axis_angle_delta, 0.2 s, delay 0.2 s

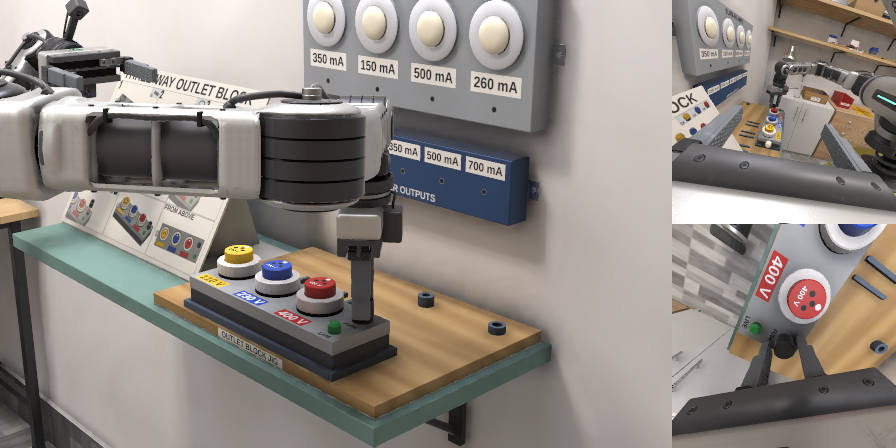R 441 -276 87, 0 -1 -100, 71 70 -1, 35. L 386 207 293, 8 -99 -7, -100 -8 1, 110. Camera -225 -1053 506, 60 74 -30, 78 -63 0

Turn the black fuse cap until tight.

right position: 0.0 0.0 0.0; rotation: 0.00 0.00 1.00 52.0
left position: 0.0 0.0 0.0; rotation: -0.01 -0.04 1.00 0.2
